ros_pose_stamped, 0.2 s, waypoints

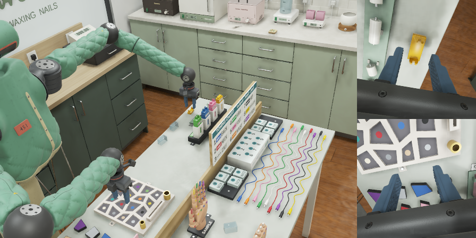R 513 -22 149, 0 0 -100, 98 -21 0, 50. L 533 841 49, 0 0 -100, -99 17 0, 41. Base. Camera 1162 -902 1246, -31 76 -57, 94 32 -9
right_pose: {position: {x: 0.5129, y: -0.0216, z: 0.1491}, orientation: {x: 0.779, y: 0.628, z: -0.001, w: 0.001}}
right_gripper: {position: 0.0504}
left_pose: {position: {x: 0.5326, y: 0.8411, z: 0.0489}, orientation: {x: 0.646, y: -0.763, z: 0.001, w: 0.001}}
left_gripper: {position: 0.0411}
base: {forward: 0.0000, left: 0.0000, turn_left: 0.000}

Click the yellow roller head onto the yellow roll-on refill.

right_pose: {position: {x: 0.5133, y: -0.0216, z: 0.1488}, orientation: {x: 0.778, y: 0.628, z: -0.002, w: 0.001}}
left_pose: {position: {x: 0.5326, y: 0.8403, z: 0.0306}, orientation: {x: 0.641, y: -0.767, z: 0.001, w: 0.001}}
base: {forward: 0.0000, left: -0.0001, turn_left: 0.000}
